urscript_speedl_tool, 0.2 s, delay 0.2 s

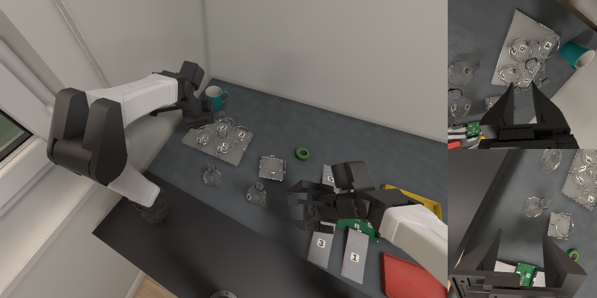R 185 568 177, -35 90 25, 13 -21 97, 75. L -104 558 473, 29 91 31, -9 -29 95, 32. Camera 1493, 0 84 54, 100 0 0

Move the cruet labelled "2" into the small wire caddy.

speedl(in_tool([0.000, 0.000, 0.000, 0.00, 0.00, 0.00]), a=5) # right
rq_move(0) # right
speedl(in_tool([-0.029, 0.019, 0.036, 0.02, -0.05, 1.00]), a=5) # left
rq_move(145) # left
